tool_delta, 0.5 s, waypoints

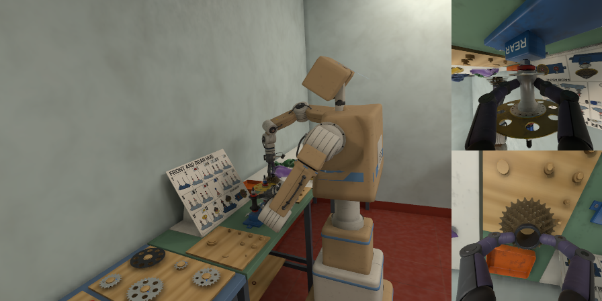R 224 524 1613, -1 100 0, -36 0 -93, 37, tips 0 -26 130, 0 28 130. L 153 539 1357, -26 42 87, -96 -1 -29, 20, tips 0 19 145, 0 -18 146. Base. Camera 1426, -2 20 98, 99 11 0

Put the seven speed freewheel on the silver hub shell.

R507580433500500458485t500513493i500478489 L501500500500500500484t500485494i500521491
